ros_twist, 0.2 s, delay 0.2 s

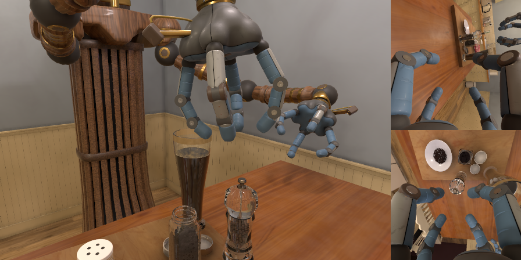R 968 -187 280, 20 4 -98, -56 82 -8, 72, tips 0 -46 179, 46 0 179, 0 46 179, -46 0 179. L 879 198 163, 23 -89 -39, 53 -22 82, 98, tips 0 59 179, 58 0 179, 0 -59 179, -59 0 179. Camera 1241 -478 368, -76 60 -24, 62 79 1

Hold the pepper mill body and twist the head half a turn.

right_twist: {linear: {x: 0.013, y: -0.001, z: -0.078}, angular: {x: 0.06, y: 0.03, z: 0.04}}
right_gripper: {position: 0.070}
right_thumb: {thumb_x: 0.000, thumb_y: 0.005, thumb_z: -0.003}
right_index: {index_x: -0.006, index_y: 0.000, index_z: -0.003}
right_middle: {middle_x: 0.000, middle_y: -0.006, middle_z: -0.003}
right_ring: {ring_x: 0.006, ring_y: 0.000, ring_z: -0.003}
left_twist: {linear: {x: 0.000, y: 0.000, z: 0.000}, angular: {x: 0.00, y: 0.00, z: 0.00}}
left_gripper: {position: 0.099}
left_thumb: {thumb_x: 0.000, thumb_y: 0.000, thumb_z: 0.000}
left_index: {index_x: 0.000, index_y: 0.000, index_z: 0.000}
left_middle: {middle_x: 0.000, middle_y: 0.000, middle_z: 0.000}
left_ring: {ring_x: 0.000, ring_y: 0.000, ring_z: 0.000}
